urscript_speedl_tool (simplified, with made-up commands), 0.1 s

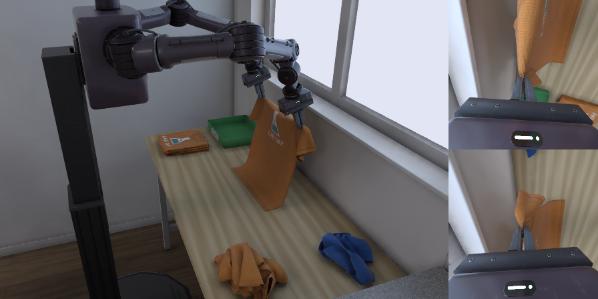R 267 554 1279, 27 96 11, -90 29 -32, 4. L 155 554 1592, 28 95 10, -90 30 -32, 4. Base. Camera 892, -1 45 89, 100 1 0

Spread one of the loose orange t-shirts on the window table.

right: speedl(in_tool([-0.002, -0.088, -0.126, 0.52, -0.01, -0.01]), a=5)
right: rq_move(255)
left: speedl(in_tool([-0.001, -0.090, -0.126, 0.54, 0.00, 0.00]), a=5)
left: rq_move(251)
set_base([0.000, 0.000, 0.00])
